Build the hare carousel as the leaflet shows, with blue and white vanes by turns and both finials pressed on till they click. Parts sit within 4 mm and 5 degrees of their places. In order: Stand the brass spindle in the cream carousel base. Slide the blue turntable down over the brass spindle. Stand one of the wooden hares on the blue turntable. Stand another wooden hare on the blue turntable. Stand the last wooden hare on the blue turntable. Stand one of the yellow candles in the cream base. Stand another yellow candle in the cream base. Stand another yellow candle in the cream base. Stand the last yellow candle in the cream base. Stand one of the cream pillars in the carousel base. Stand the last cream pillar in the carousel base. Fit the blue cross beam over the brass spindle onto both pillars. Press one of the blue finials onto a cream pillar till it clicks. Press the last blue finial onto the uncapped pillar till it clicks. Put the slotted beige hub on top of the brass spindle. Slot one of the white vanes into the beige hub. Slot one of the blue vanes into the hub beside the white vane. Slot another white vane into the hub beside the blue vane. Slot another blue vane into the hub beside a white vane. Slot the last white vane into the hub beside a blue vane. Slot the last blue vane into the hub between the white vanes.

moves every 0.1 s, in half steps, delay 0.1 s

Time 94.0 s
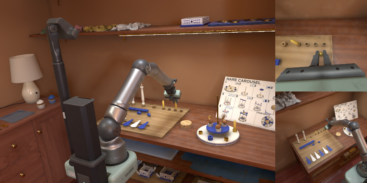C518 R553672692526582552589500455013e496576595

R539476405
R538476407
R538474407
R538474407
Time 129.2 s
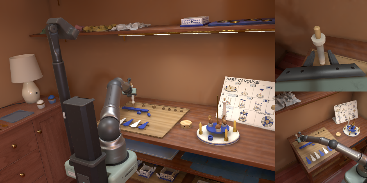C518 R469675768517557580598499480021e450614635

hold
R500500500
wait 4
R500490500
R500478500
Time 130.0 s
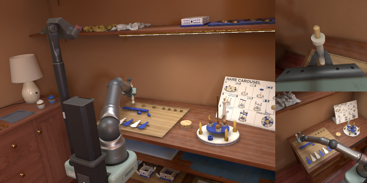C518 R469675768517557580598500480021e450614635

R501468496
R504466490
R509472470
R514482447499500501500
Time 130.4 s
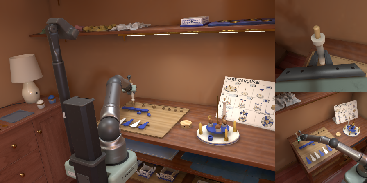C518 R471668765517557580598500480021e450606632

R519482424494500503500
R525482409490500502500
R531484403487500502500
R535488401483500503500
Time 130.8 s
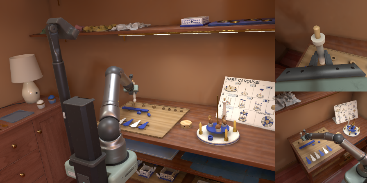C518 R476664746516562577598500480021e453586622

R541490401477500504500
R544490401475498504500
R546494404473500505500
R551496402472500507500
